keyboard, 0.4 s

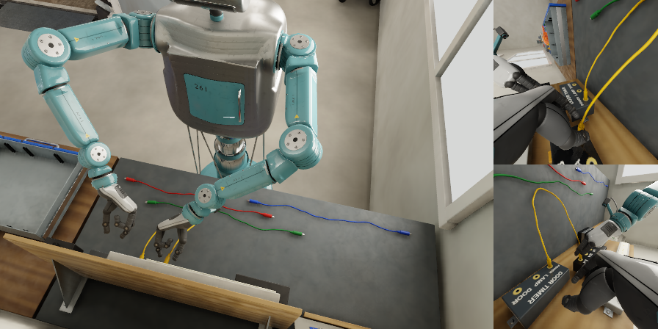R -366 894 331, -32 62 -71, 95 22 -23, 16, tips 15 25 124, 16 69 126, 6 43 74. L -225 958 285, -16 60 -78, 97 -5 -23, 17, tips 15 -25 124, 15 -70 125, 6 -44 73. Base. Camera 1947, 0 85 53, 100 0 0

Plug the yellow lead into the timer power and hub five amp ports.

R> x1 L> f1 w4
